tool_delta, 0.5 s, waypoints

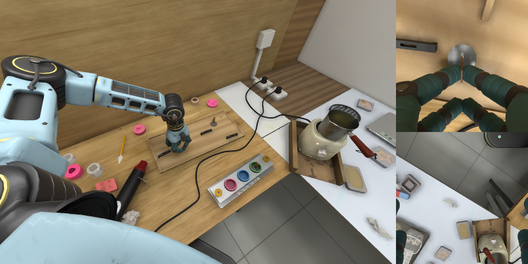R 465 157 -57, 0 100 0, -90 0 44, 112, tips 19 -66 131, 19 66 131, -19 66 131, -19 -66 131. L -78 571 376, 0 100 0, 76 0 65, 0, tips 18 6 131, 19 -7 131, -19 -5 130, -19 6 130. Base. Head 26 51. Camera 627, 0 78 62, 100 0 0

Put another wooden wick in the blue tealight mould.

R500500500 L498501470500500500500t500492496i500513493m500511495r500489495 B500500500
